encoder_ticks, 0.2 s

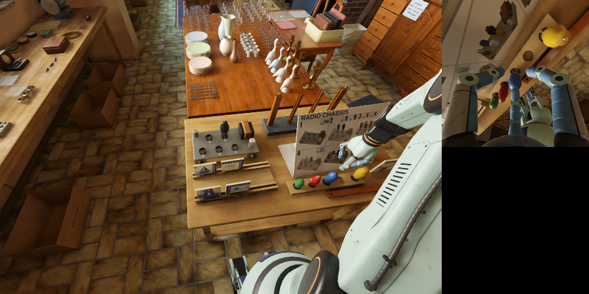R joints 45 36 100 9 39 123, 349 -365 136, 1 0 -100, -100 -10 -1, 44, tips 0 -30 147, 26 15 147, -26 15 146. Torso joints 288. Base. Camera 44 200 769, 58 -8 -81, -14 -99 0
2562,2455,3191,2147,2491,3445,44,0,-30,147,26,15,147,-26,15,146,288,0,0,2048

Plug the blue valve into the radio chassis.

2555,2430,3248,2153,2458,3450,44,0,-30,147,26,15,147,-26,15,147,288,0,0,2048
